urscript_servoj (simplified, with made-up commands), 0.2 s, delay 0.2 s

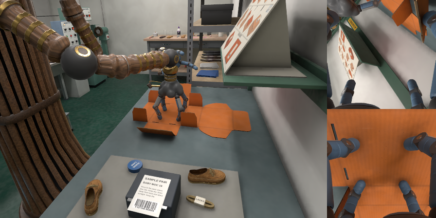R joints 5 52 -78 69 50 -86 19, 662 119 21, 0 1 -100, 73 68 1, 115, tips 0 -66 179, 67 0 179, 1 68 179, -65 0 179. L joints 65 16 -29 84 87 -91 -83, 663 398 170, 57 -79 -20, -11 16 -98, 189, tips 0 103 180, 105 0 179, 0 -105 179, -105 0 179. Torso joints 472. Base. Camera 856 -793 500, -23 87 -44, 97 23 -4
right: servoj([0.0818, 0.9032, -1.3659, 1.2086, 0.8805, -1.4936, 0.3325])
right: rq_move(105)
right: set_thumb([0.000, -0.066, 0.179])
right: set_index([0.067, 0.000, 0.179])
right: set_middle([0.001, 0.068, 0.179])
right: set_ring([-0.065, 0.000, 0.179])
left: servoj([1.1329, 0.2829, -0.5114, 1.4625, 1.5108, -1.5928, -1.4409])
left: rq_move(9)
left: set_thumb([0.000, 0.103, 0.180])
left: set_index([0.105, 0.000, 0.179])
left: set_middle([0.000, -0.105, 0.179])
left: set_ring([-0.105, 0.000, 0.179])
set_torso([0.472])
set_base([0.000, 0.000, 0.0000])

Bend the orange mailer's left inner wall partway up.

right: servoj([0.0769, 0.8922, -1.3743, 1.1858, 0.8697, -1.4703, 0.3266])
right: set_thumb([0.000, -0.067, 0.179])
right: set_index([0.067, 0.004, 0.181])
right: set_middle([-0.001, 0.067, 0.179])
right: set_ring([-0.067, 0.005, 0.180])
left: servoj([1.1156, 0.3672, -0.4816, 1.2242, 1.5502, -1.6074, -1.5998])
left: rq_move(6)
left: set_thumb([0.000, 0.106, 0.179])
set_torso([0.471])
set_base([0.000, 0.000, 0.0004])
